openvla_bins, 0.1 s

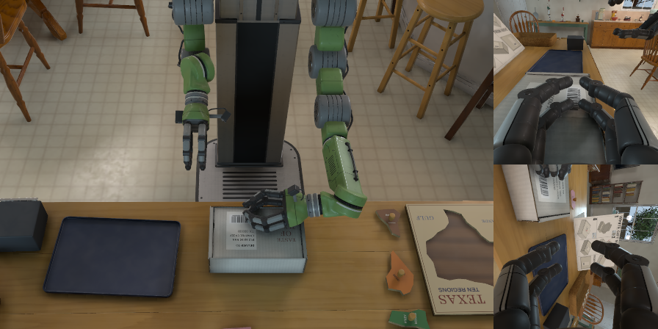R -131 -7 1310, 0 97 -25, 4 -25 -97, 44, tips 19 -30 147, 18 30 147, -18 30 147, -18 -30 147. L 7 123 1332, -98 12 13, -2 -78 62, 8, tips 19 12 147, 18 -12 146, -18 -10 146, -18 12 146. Base. Camera 1216, 4 -62 -78

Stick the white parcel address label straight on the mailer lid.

128 128 128 128 128 128 89 128 128 128 128 128 128 128 128 128 128 128 128 133 123 124 129 128 124 73 128 132 129 128 124 128 128 122 128 128 133 128 128 128 128
